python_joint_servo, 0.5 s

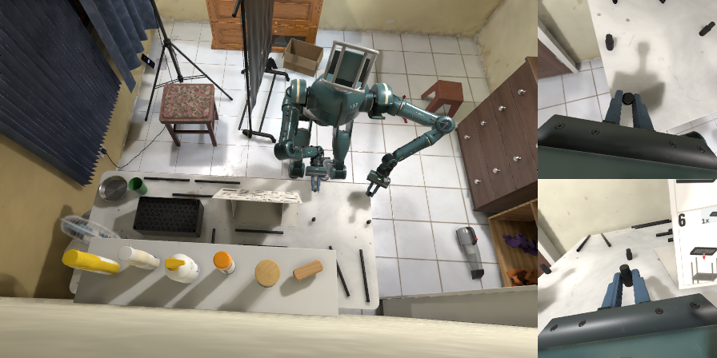R joints 91 9 -141 123 2 -107 137, 448 -79 59, 98 0 -21, 1 -100 5, 18. L joints 100 66 -123 127 43 -41 57, 459 214 59, 58 -27 -77, -44 -90 -1, 18. Torso joints 283. Base. Camera 1048 -331 1582, -39 0 -92, -5 100 2
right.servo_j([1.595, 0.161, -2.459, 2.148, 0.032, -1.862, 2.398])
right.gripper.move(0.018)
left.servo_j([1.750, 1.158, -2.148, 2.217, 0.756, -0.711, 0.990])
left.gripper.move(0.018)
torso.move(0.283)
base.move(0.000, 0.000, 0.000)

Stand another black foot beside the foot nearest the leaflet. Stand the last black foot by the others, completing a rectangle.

right.servo_j([1.399, 0.242, -2.422, 2.034, -0.215, -1.889, 2.340])
right.gripper.move(0.000)
left.servo_j([1.672, 1.143, -2.170, 2.175, 0.673, -0.620, 0.980])
left.gripper.move(0.000)
